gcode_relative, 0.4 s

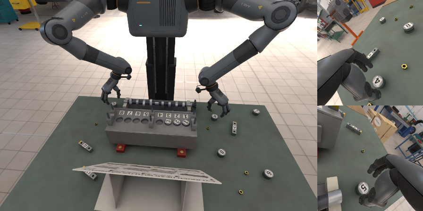R 213 -275 57, 0 1 -100, 71 -71 0, 60, tips 17 9 123, 27 85 125, 6 85 125, -13 40 67. L 272 339 58, 0 0 -100, -50 -86 0, 60, tips 16 -9 124, 27 -85 125, 6 -85 124, -13 -40 66. Base. Camera 917 85 704, -72 -8 -69, -9 100 -2

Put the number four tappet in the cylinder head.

T1 G91 G1 X0.0 Y0.0 Z0.0 A0.0 B0.0 C0.0 S60.0
T2 G91 G1 X1.4 Y1.3 Z-14.3 A0.0 B0.0 C0.0 S51.8
T2 M100 (thumb) -0.1 -5.0 0.0
T2 M100 (index) 0.1 4.2 0.0
T2 M100 (middle) 0.0 5.1 0.0
